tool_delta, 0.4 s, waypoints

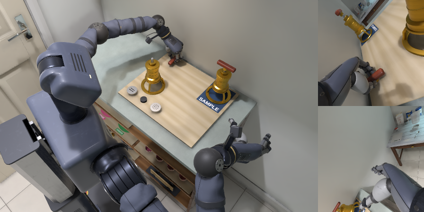R 271 678 401, 27 36 89, 91 22 -36, 96, tips 15 -12 123, 21 106 124, 4 106 125, -13 107 122, -28 104 102. L 78 990 1036, 8 99 11, -79 0 61, 16, tips 15 -30 124, 24 -61 125, 6 -61 125, -10 -40 61, -21 -40 55. Base. Camera 1030, 0 81 59, 100 0 0

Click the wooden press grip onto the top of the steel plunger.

R500500500 L509499446501500504485t504466485i497518493m499517492r500499496l500499497 B500500500
